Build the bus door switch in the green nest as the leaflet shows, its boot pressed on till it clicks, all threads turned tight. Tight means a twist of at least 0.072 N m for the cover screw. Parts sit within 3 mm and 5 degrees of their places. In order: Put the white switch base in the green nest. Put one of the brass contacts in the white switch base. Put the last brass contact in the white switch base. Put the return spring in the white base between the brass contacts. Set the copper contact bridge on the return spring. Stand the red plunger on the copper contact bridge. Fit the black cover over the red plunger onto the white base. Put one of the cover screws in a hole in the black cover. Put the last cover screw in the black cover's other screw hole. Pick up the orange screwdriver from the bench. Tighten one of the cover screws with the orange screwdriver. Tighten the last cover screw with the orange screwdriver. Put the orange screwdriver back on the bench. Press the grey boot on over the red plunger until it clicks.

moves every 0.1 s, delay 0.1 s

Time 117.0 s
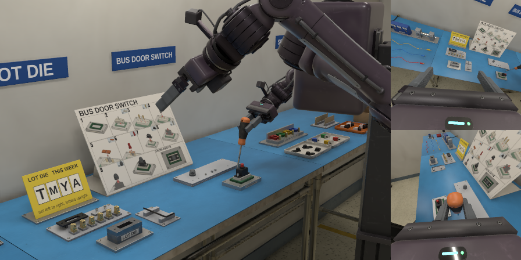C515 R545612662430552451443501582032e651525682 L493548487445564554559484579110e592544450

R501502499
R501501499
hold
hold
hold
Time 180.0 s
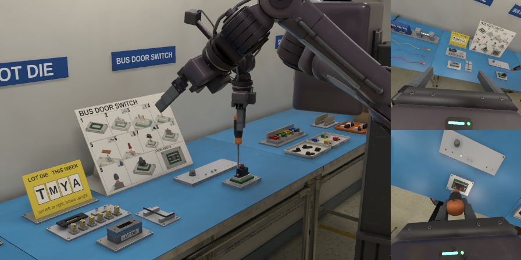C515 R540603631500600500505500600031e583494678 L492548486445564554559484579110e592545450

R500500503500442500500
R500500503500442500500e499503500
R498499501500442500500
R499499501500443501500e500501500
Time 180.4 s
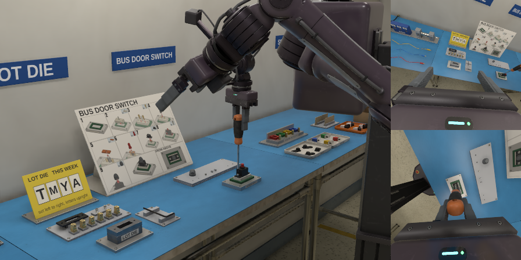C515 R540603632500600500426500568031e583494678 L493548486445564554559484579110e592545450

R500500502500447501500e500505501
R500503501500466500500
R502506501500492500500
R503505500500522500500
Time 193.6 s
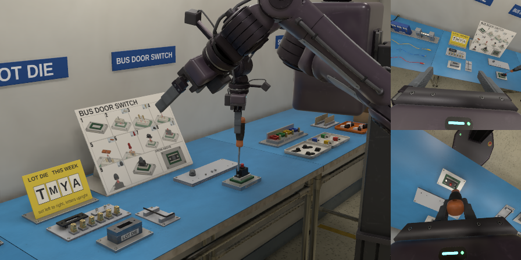C515 R537605631499600500481499402031e583511683 L493548486445564554559484579110e592545450

hold
R502498501
R502495500500497500500e498488496
R501495499500477500500e496482494
R502497498500454500500e496487495
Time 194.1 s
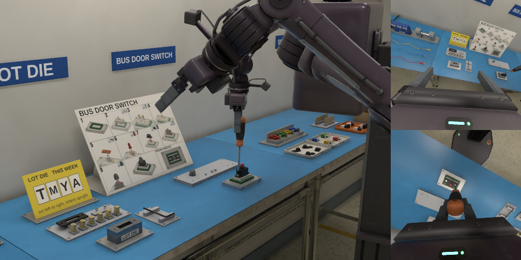C515 R537604631500600500487500401031e582507682 L492548487445564554559484579110e592545450

R503499498500444500500
R503499499500443500500e497491495
R503499499500443500500
R504499499500442501500
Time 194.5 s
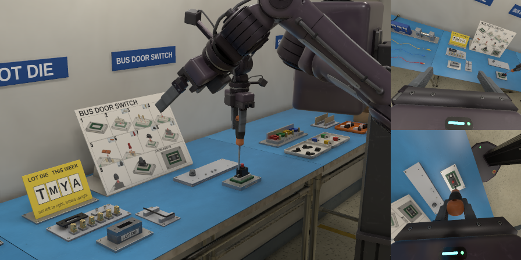C515 R538604630500600500565499424031e582503681 L493548486445564554559484579110e592545450

R505499500500442501500
R504499500501443500500
R504500499501442500500
R503500501500442500500
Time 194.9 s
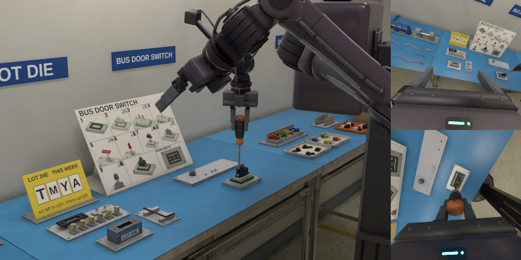C515 R539604629500600500600500501031e581501680 L493548486445564554559484579110e592545450

R503499502500442500500e501492498
R503499503500443500500
R503500502500443500500e501490498
R504499503500442501500
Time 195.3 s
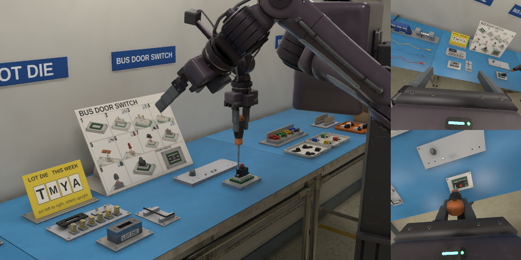C515 R540604630500600500564500577031e582498679 L492548486445564554559484579110e592545450

R503499503500442501500e502490496
R501499504500442500500
R500499504500442500500
R499500503500443500500e500503502
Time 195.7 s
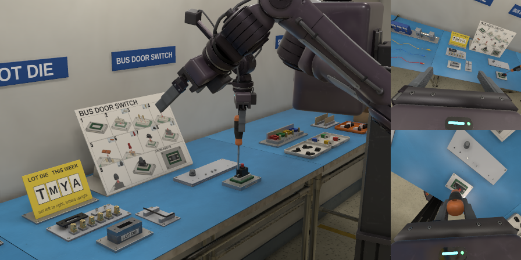C515 R540604631500600500481500598031e582494678 L493548486445564554559484579110e592545450

R499500502500443500500
R499500502500442500500
R499499501500442500500e500503501
R499499500500446500500
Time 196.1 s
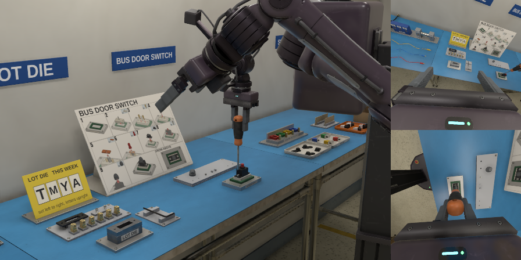C515 R539604632500600500412500548031e582495678 L492548486445564554559484579110e592545450

R500503500500467500500
R501506501500492500500
R503505500500522500500
R504502500500545501500
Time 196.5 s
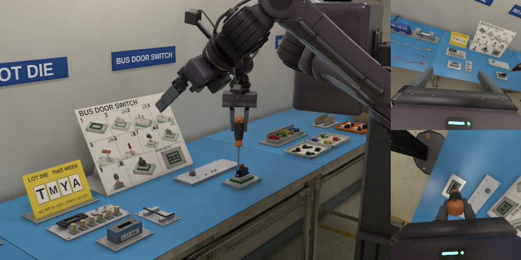C515 R539605632501600500401501516031e581496678 L493548486445564554559484579110e592545450

R505502500500555501500
R503502501499557500500
R503502500499557500500
R503502499500558500500e500509503
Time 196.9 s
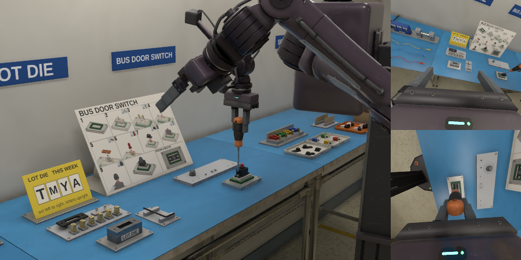C515 R540605631500600499443501582031e583502681 L493548486445564554559484579110e592545450

R502502497501558500500
R502502497501557500500
R503502499500557501500e501509503
R502502499500558501500e500504502
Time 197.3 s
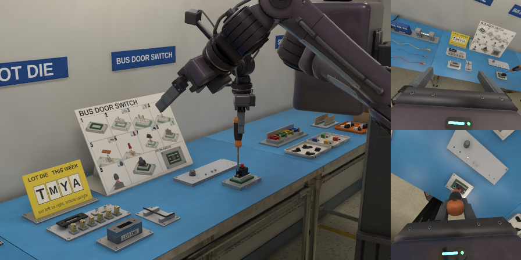C515 R540605630500600500525500597031e583505682 L493548486445564554559484579110e592545450

R500502499500558500500e497502500
R500502499500558500500
R500502500500558500500
R500502500500557500500e497509500
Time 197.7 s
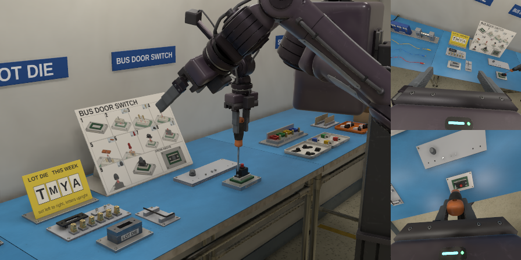C515 R540605629500600500590500544031e582507682 L493548486445564554559484579110e592545450

R500502500500557500500
R500502501500558500500e497507499
R498502501500558499500e497502500
R498502502500558499500e497497499
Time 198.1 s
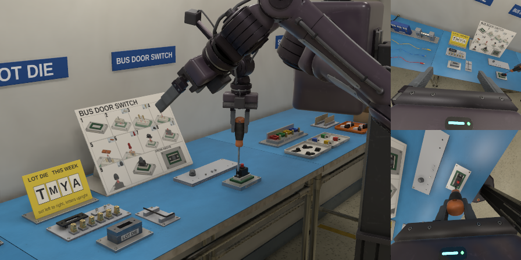C515 R538605629499600500592500461031e582509682 L493548486445564554559484579110e592545450

R500502502500557500500e499500500
R501502503500557500500
R501502503500558500500e501507502
R502502504499554500500
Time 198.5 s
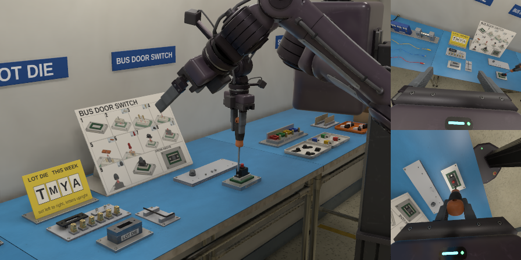C515 R537605630500600500531500405031e582510682 L492548486445564554559484579110e592545450

R502502503499534500500
R502502501500513500500
hold
hold
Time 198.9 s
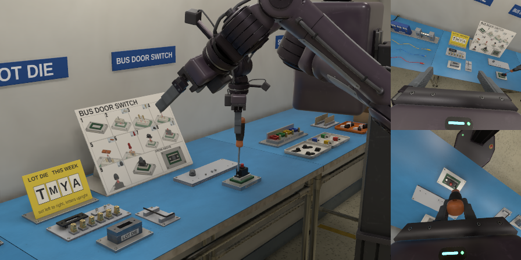C515 R537605630500600500491500400031e582512683 L493548486445564554559484579110e592545450

R502499500e499495499
R502495500500496500500e499487497
R502495499500476500500e498484496
R503497498500454500500e498487496
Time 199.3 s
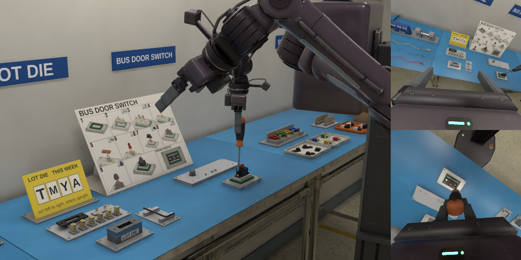C515 R537604630500600500498500400031e582507682 L492548486445564554559484579110e592545450

R503499498500445500500
R503499499500443500500e498490496
R503499500500442500500
R503499500500442500500
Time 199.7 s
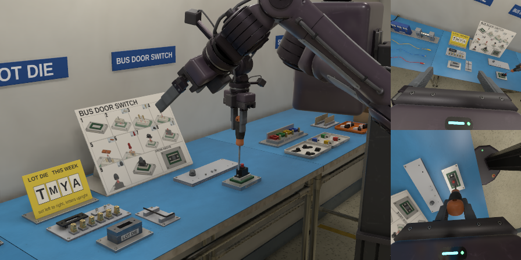C515 R538604629500600500572500431031e581503680 L493548486445564554559484579110e592545450

R504500500500443500500
R505499501500443501500
R505499501500442501500
R504500502500442500500
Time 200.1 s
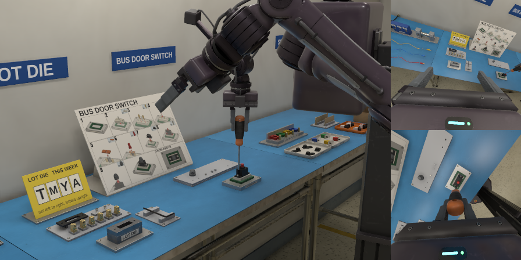C515 R539604629500600500599500511031e582501680 L492548486445564554559484579110e592545450

R503500502500442500500e499491496
R503499503500443501500
R503499503500443501500
R502499503500442500500e499491495
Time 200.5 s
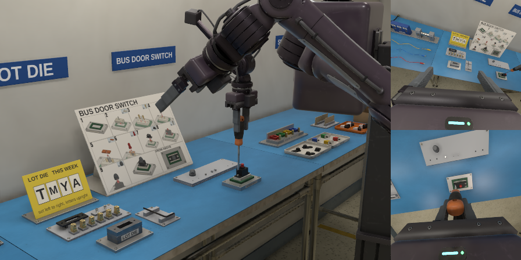C515 R540604630500600500555501583031e583498679 L492548486445564554559484579110e592545450

R502499502501442500500
R501500503500442501500
R500500503500442500500
R499499503500442500500e501505503
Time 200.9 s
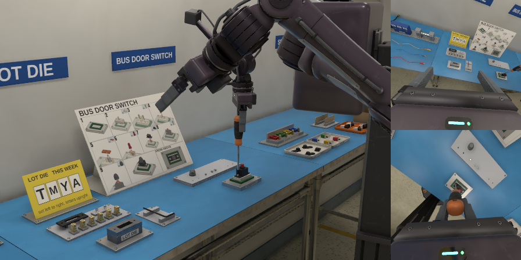C515 R540604631500600500471500596031e582494678 L492548486445564554559484579110e592545450

R499499502500443500500
R499500502500443500500
R500499502500442501500e500502500
R499500500500446500500
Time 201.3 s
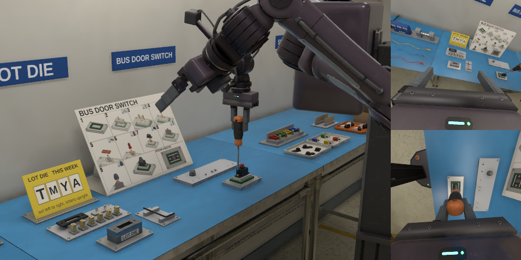C515 R539604632500600500408500539031e582496678 L493548486445564554559484579110e592545450

R500503500500466500500
R501506500500492500500
R502505500500523500500
R503503500500546500500
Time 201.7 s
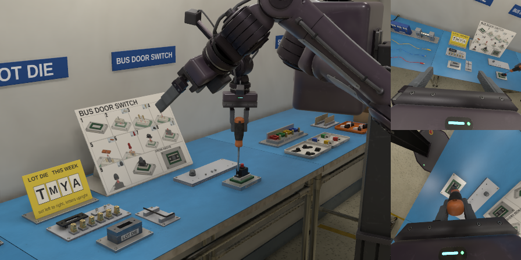C515 R539605632500600500400500506031e581497678 L493548486445564554559484579110e592544450

R505503501499557501500
R505503501499559501500e505511506
R503503499500560500500e501510505
R503503499500559500500
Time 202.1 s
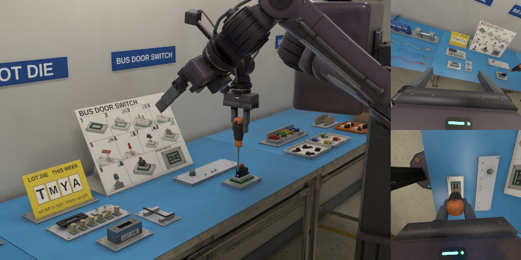C515 R540605631500600499437501578031e583501681 L493548486445564554559484579110e592545450

R503503499500559500500e500509503
R502503499500560500500
R502503499500560500500
R502503499500559500500e497505499
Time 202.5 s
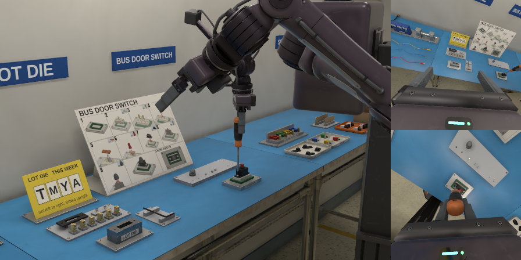C515 R540605630500600499521501598031e583505682 L493548486445564554559484579110e592544450

R501503498501559500500
R501503498501559500500e495506499
R500503499500559500500
R500503500500555500500
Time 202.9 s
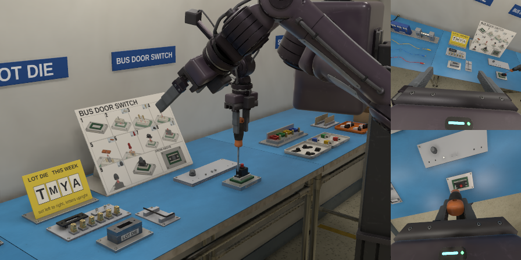C515 R539605629500600500588500547031e582507682 L493548486445564554559484579110e592545450

R501503500500535500500
R502503501500514500500
hold
hold
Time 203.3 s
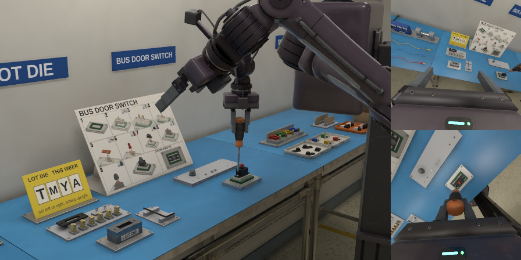C515 R539605629499600500600501506031e582509682 L493548486445564554559484579110e592544450

R501503501500515499500e498501500
R500503501500529499500
R501503501500535500500
R501503501500533500500
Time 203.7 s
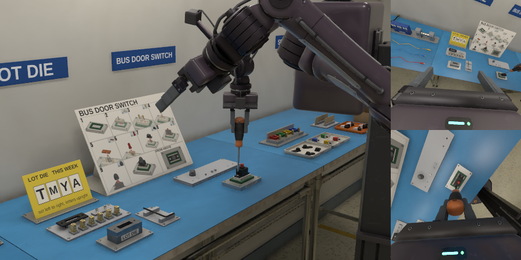C515 R538605629500600500598500479031e582510682 L493548486445564554559484579110e592544450

R502503501500521500500e499502500
hold
hold
hold
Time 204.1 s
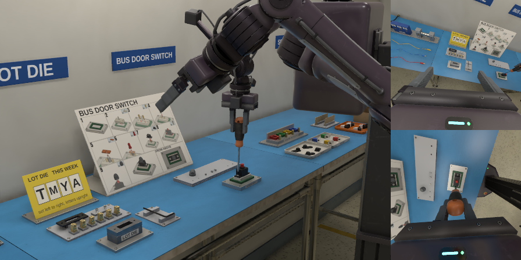C515 R538605629499600500590501456031e582510682 L493548486445564554559484579110e592545450

R501503501500515499500e497496498
R500503503499530499500e497492496
R501503501500535500500
R502503502500533500500
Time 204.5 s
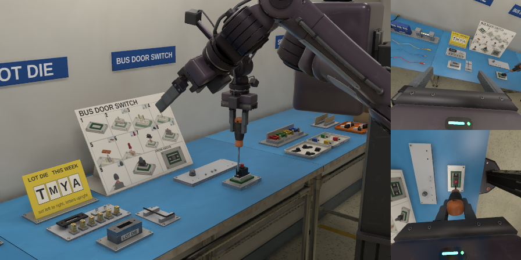C515 R538605629500600500574500433031e581508682 L493548486445564554559484579110e592545450

R502503501500521500500
hold
hold
hold
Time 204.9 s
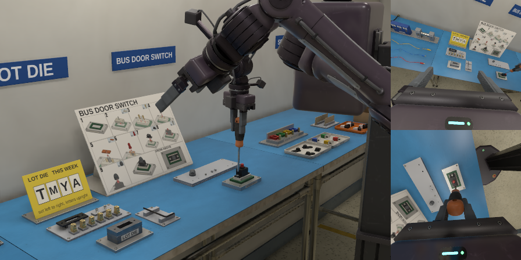C515 R538605629500600500556500417031e581509682 L493548486445564554559484579110e592545450

R503503502499513500500
R502503502499523500500
R502503501500517500500
hold
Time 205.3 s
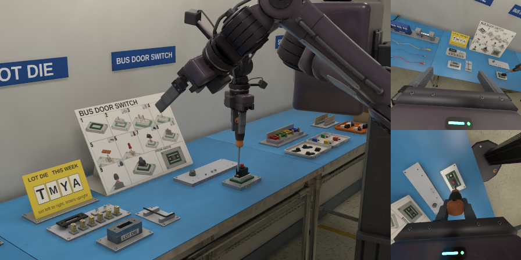C515 R537605630499600500539500408031e582510683 L493548486445564554559484579110e592545450

hold
R501503500500499499500
R501502501499496499500
R503500502499497500500
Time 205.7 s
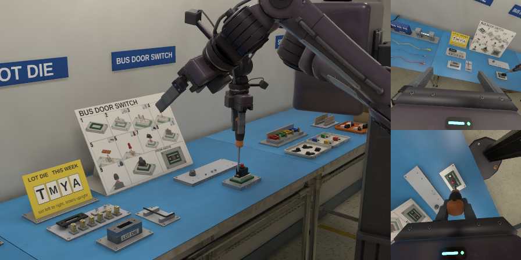C515 R537605630500600500539500408031e581510682 L493548486445564554559484579110e592545450

R503497501
hold
R502498500
R502499500
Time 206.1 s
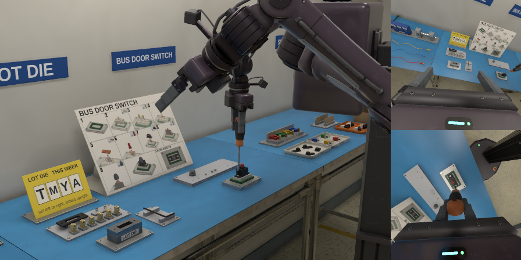C515 R538605630500600499541499409031e582510683 L493548487445564554559484579110e592545450

hold
hold
R502496501e499491497
R501493500500499500500e499487497
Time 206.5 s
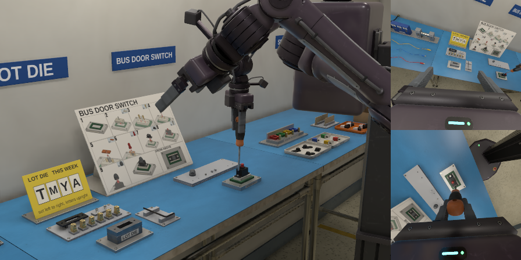C515 R538605630500600499541499409031e582508682 L492548486445564554559484579110e592545450

R501491497500495501500e499486496
R501492493500490501500e499489498
R501494491499485502500e499493498
R501497490498480503500
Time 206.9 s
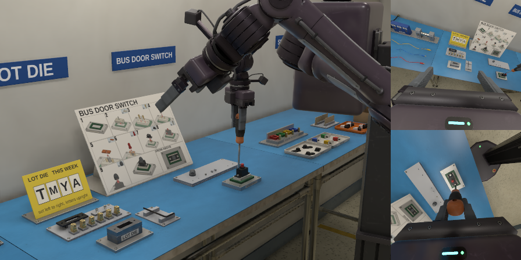C515 R537601628499600499551500414031e582504681 L493548486445564554559484579110e592545450

R500499489497475503500
R498500487497472503500
R497500488496471503500
R497501487496470503500
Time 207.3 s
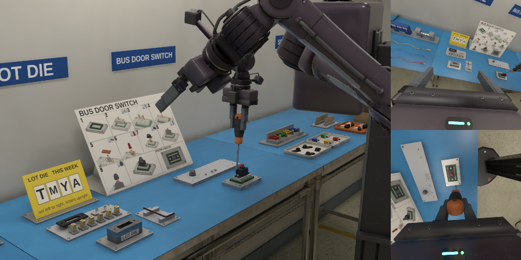C515 R537601622496600494580500440031e581504681 L493548486445564554559484579110e592545450

R496502487496469503500
R493502488495469502500
R491502488495470501500
R490503488495470501500
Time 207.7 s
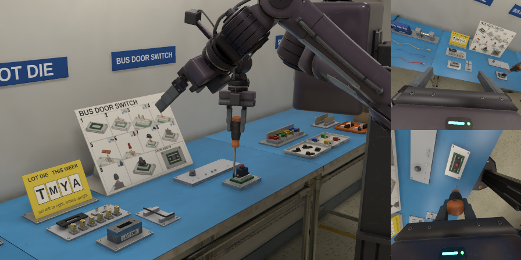C515 R533602617498599485598500482031e578505679 L493548486445564554559484579110e592545450

R488504487495469500500
R487504486495469500500
R485505484496470499500e473497479
R485506483496470499500e470496473
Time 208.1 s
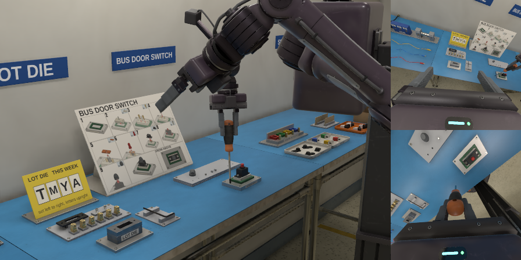C515 R527604611507597478596500528031e569505673 L492548486445564554559484579110e592545450

R483506481496469498500
R484507481496470498500
R485508481496472498500
R486509482497475498500
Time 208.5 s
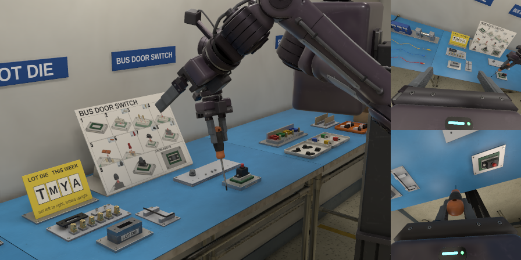C515 R519608602520596479573499568031e555505659 L492548486445564554559484579110e592545450

R489510485498480498500
R492511488499486498500
R496511494499492499500
R500509499
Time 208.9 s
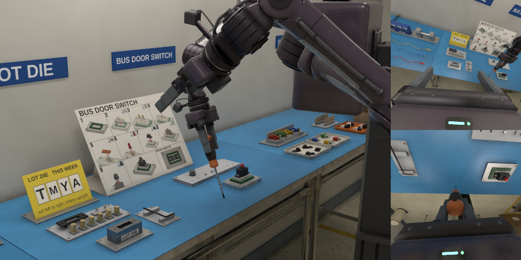C515 R514613596529594483552499585031e547508646 L492548486445564554559484579110e592545450

R502504502
hold
hold
hold
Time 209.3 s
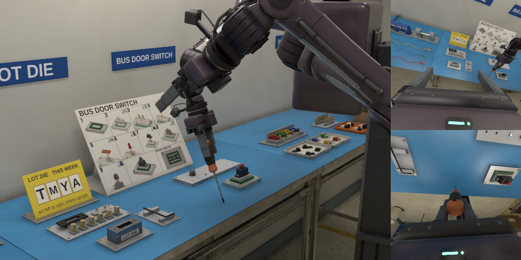C515 R514614596529594483551500586031e547508646 L493548487445564554559484579110e592545451

R501502500500500500507
R501505501
R499505501501500501500
R496504504501500502500
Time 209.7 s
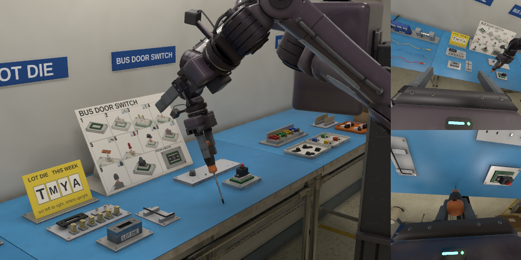C515 R514616596529594483551500586031e547509646 L492548486445564554559484579110e592545450

R491506508502500505500
R485510512504500508507
R478516513506500509500
R476521515507500511500
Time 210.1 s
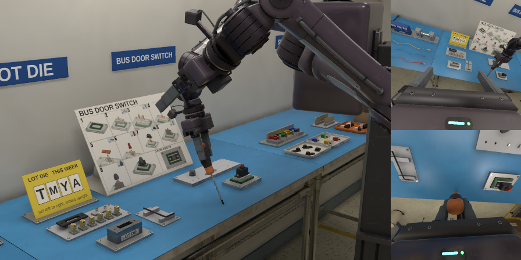C515 R508619599522597487551500586032e546511644 L493548486445564554559484579110e592545450

R473529518507500513500
R474535518507500514500e496525496
R477539516506500511500e495535496
R482538512505500508500e497539494
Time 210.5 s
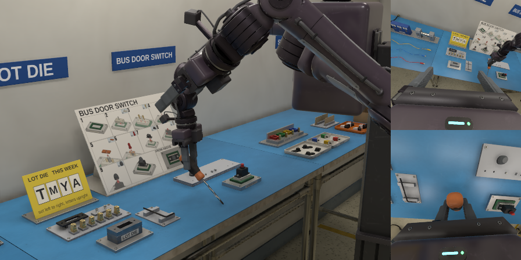C515 R496632607505600497551500586032e544521642 L492548486445564554559484579110e592545450

R486534509e499538492
R492531506501500502500e500534491
R496525504e501527492
R498519503e501520492
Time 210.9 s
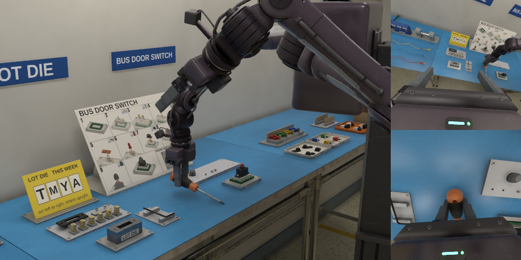C515 R490647610501600500551500586032e544535639 L492548486445564554559484579110e592545451

R500513502
R501507501
R502503501
R501500501
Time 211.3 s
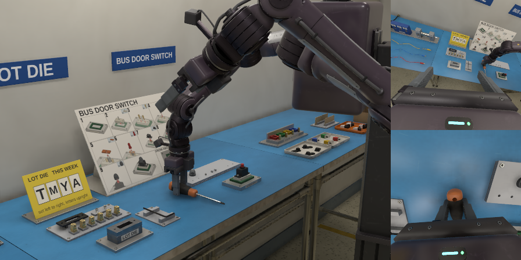C515 R490652611500600500551500586032e544538638 L493548486445564554559484579110e592545451

hold
hold
R501500500
R501501500500500501515
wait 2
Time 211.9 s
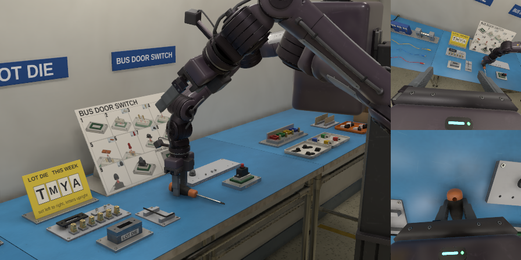C515 R490653611500600500551500586032e544539637 L492548486445564554559484579110e592545451

hold
hold
hold
hold
